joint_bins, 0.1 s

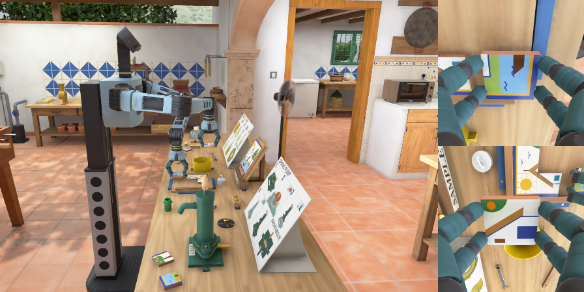R joints 86 17 -94 86 -94 84 70, 477 -15 212, 0 0 -100, -100 1 0, 52, tips 19 -34 131, 19 34 131, -19 34 131, -19 -34 131. L joints 74 9 -116 102 -113 67 -78, 304 -20 48, 0 0 -100, -100 0 0, 52, tips 19 33 131, 19 -35 131, -19 -35 131, -19 34 131. Torso joints 798. Base. Camera 408 -1709 706, 7 96 -29, 100 -7 1

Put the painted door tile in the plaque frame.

128 128 128 128 128 128 128 85 128 128 128 128 128 128 128 128 128 128 128 128 128 129 128 129 127 128 130 85 128 128 128 128 128 128 128 128 128 128 128 128 128 128 128 128
